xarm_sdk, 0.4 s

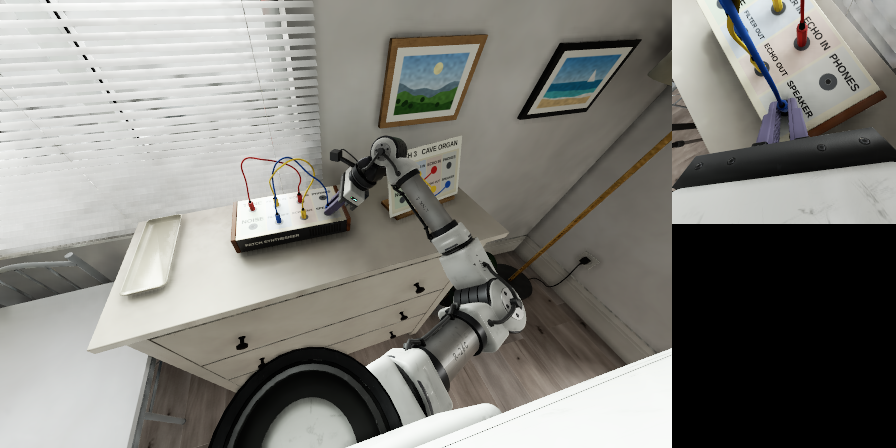R 705 -123 74, 20 57 -80, 94 -33 0, 13. Base. Head -15 47. Camera 247 -20 504, 66 -17 -73, -25 -97 0
arm.set_servo_cartesian([704.5, -122.5, 73.5, -179.7, -37.3, 70.3])
arm.set_gripper_position(97)
base.move(0.0, 0.0, 0.0)
head.move(-14.7, 46.6)

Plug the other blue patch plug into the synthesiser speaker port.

arm.set_servo_cartesian([704.4, -122.5, 73.5, -179.6, -37.1, 70.3])
arm.set_gripper_position(213)
base.move(0.1, -0.2, 0.0)
head.move(-14.6, 46.6)
